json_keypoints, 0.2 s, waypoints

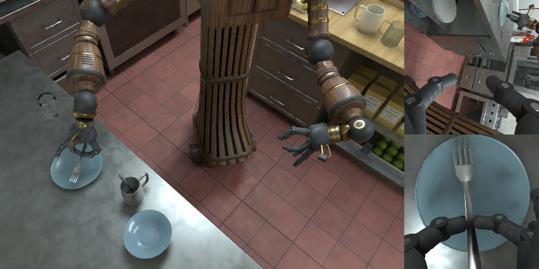R 439 -705 59, 24 -33 -92, -37 -90 22, 5, tips 0 -14 128, 23 78 145, 0 9 130, -23 83 143. L 599 3 153, -29 -84 -47, -26 -40 88, 36, tips 0 28 145, 23 -103 129, 0 -26 146, -23 -102 129. Camera 1099 -411 1041, -55 13 -82, 22 98 1
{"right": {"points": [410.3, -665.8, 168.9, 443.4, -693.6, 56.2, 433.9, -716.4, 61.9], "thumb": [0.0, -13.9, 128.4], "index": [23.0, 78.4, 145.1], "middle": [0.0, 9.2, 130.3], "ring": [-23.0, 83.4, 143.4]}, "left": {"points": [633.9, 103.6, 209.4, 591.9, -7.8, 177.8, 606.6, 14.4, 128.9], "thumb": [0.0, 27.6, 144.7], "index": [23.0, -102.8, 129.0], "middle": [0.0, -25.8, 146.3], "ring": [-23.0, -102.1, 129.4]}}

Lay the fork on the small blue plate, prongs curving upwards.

{"right": {"points": [409.0, -663.6, 156.3, 443.3, -695.0, 45.3, 435.3, -712.8, 49.7], "thumb": [0.0, -7.0, 124.5], "index": [23.0, 78.1, 145.3], "middle": [0.0, -1.4, 123.9], "ring": [-23.0, 88.3, 139.8]}, "left": {"points": [634.8, 103.8, 209.0, 592.8, -7.7, 177.6, 607.5, 14.6, 128.5], "thumb": [0.0, 27.8, 144.7], "index": [23.0, -102.8, 129.2], "middle": [0.0, -26.3, 146.2], "ring": [-23.0, -101.6, 129.7]}}
